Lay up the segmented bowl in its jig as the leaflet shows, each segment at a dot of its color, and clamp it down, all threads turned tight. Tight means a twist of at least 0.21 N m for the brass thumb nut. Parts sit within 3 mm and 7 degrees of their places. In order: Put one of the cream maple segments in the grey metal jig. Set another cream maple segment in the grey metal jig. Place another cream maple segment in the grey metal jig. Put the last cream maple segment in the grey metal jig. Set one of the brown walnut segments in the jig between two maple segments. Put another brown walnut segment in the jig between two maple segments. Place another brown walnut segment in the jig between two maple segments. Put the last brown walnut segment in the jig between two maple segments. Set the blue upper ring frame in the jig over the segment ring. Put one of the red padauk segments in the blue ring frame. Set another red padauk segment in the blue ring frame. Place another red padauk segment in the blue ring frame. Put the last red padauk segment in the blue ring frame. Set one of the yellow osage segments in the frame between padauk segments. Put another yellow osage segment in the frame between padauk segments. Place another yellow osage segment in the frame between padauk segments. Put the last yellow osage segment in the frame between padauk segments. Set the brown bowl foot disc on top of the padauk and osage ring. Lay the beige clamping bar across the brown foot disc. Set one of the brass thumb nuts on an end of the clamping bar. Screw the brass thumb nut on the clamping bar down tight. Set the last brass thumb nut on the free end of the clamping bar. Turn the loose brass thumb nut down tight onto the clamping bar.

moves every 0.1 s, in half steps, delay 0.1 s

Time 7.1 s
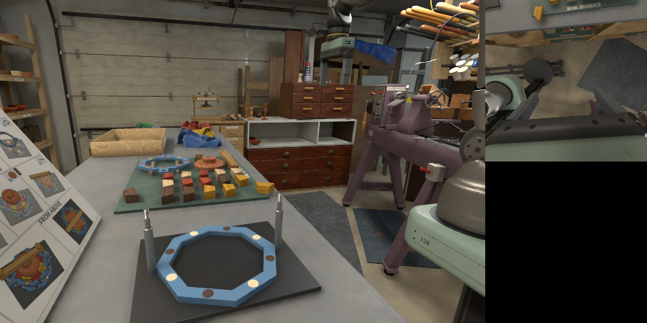C515 R573492464500600500476500597110e619429386

hold
B500495500
B500484500
B500469500
B500456500
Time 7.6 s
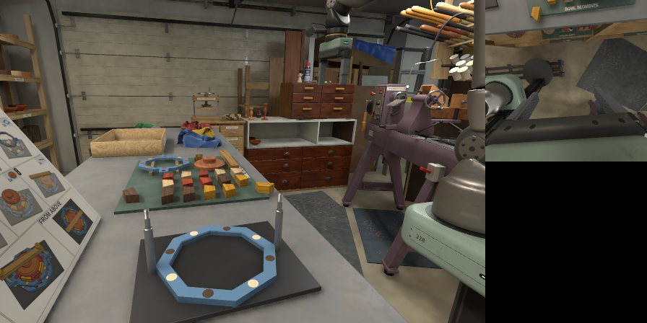C515 R572492468500600500476500597110e619429389

B500447501
B500444501
B499446500
B499453500
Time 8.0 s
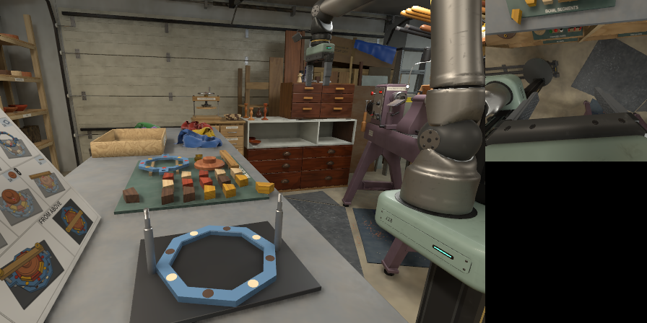C515 R566492491500600500476500597110e613429410

B500464500
B500478500
hold
hold
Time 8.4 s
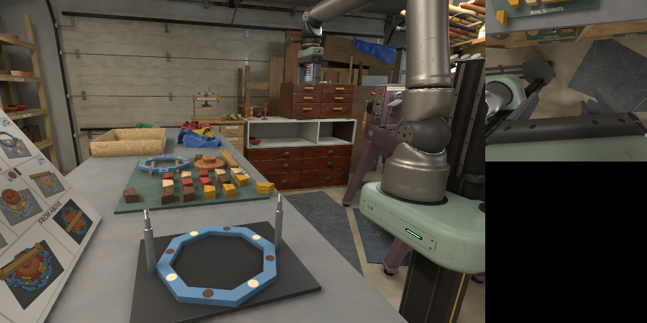C515 R563492505500600500476500597110e609429427

R485506487500496500460 B500500500
R468518480500490500460
R446530466500474500460
R431538449500456500470
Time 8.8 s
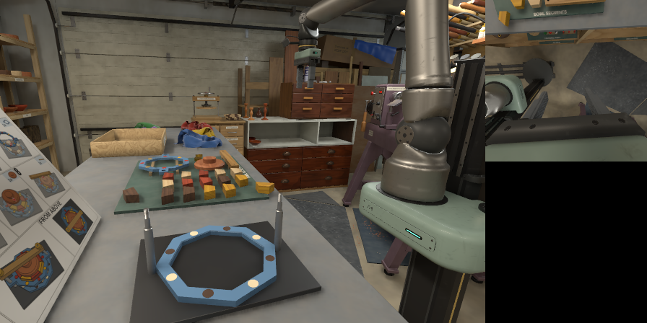C515 R558495502500600500470500595066e609429427

R419550441500446500500
R417560442500442500500
R419566441500442500500
R420568443500442500500
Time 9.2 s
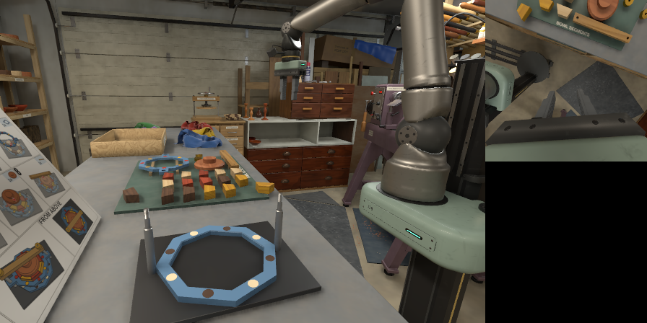C515 R543504491500600500438500579042e606429428

R420570445499442503500
R423572446499444503500
R423572446500444500500e459520544
R420572445500444500500e453524549
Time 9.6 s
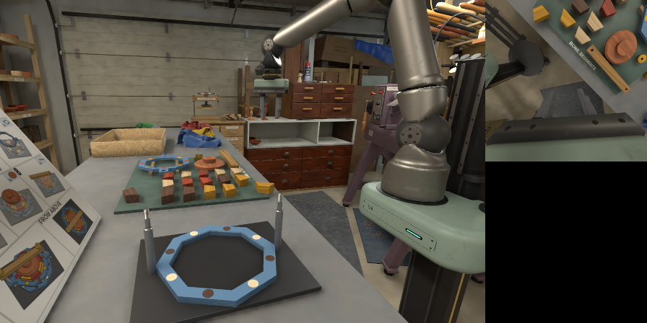C515 R523522477500600500408500539042e598431435

R420570445501446502500
R420568443501446502500
R423562446500448500500
R429556450498452501500
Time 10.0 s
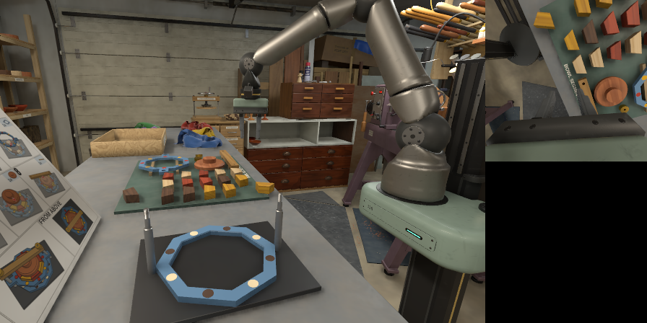C515 R507536466500600500400500503042e586438445

R447544463499464503500
R467530478501478502500
R487516491
R496504497500498500500
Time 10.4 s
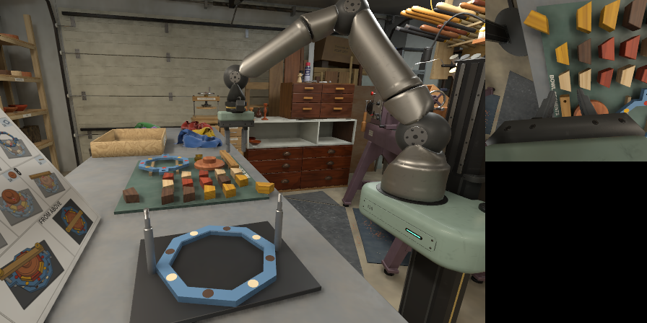C515 R495546457500600500403500474042e575445450

hold
R500500500
hold
R503510501
R504522500
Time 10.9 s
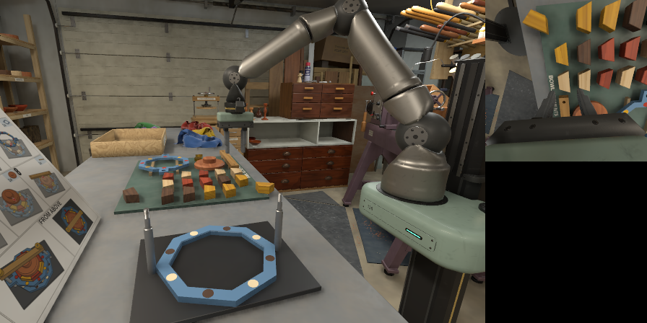C515 R495547457500600500404500474042e574445450

R507536501
R507546501500498500500
R504550500
R502548499
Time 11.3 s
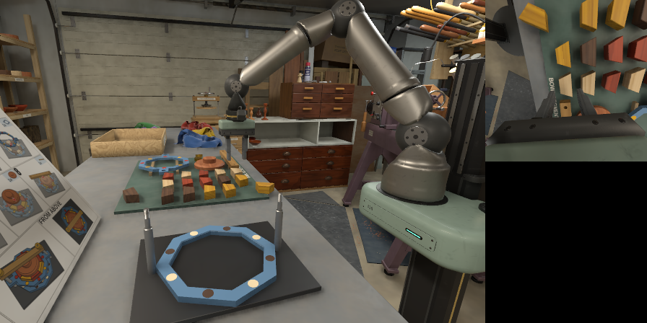C515 R496554457500600500404500473042e572447451

R500542500
R501532502
R501522502
R500512500
